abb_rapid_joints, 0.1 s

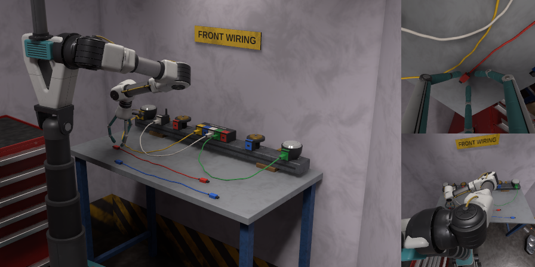R joints 71 29 -109 114 57 -57 -85, 446 52 44, 5 27 -96, -100 1 -5, 39, tips 0 -26 200, 22 13 199, -22 13 199. Torso joints 527. Base. Camera -1344 -1517 885, 81 50 -32, 52 -85 0
MoveAbsJ [70.7,29.1,-108.9,114.3,57.3,-57.4,-85.5], vmax, fine, tool0;
g_MoveTo 39.1;
Set_thumb [0.0,-26.2,199.8];
Set_index [22.4,12.7,199.3];
Set_middle [-22.0,13.5,199.3];
Set_torso [526.8];
Set_base [0.0,0.0,0.0];

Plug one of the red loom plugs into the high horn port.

MoveAbsJ [70.3,28.5,-108.9,113.8,56.9,-57.4,-85.1], vmax, fine, tool0;
g_MoveTo 38.7;
Set_thumb [0.0,-25.8,199.3];
Set_index [21.7,12.7,199.2];
Set_middle [-22.2,13.5,199.2];
Set_base [-0.1,0.0,0.0];
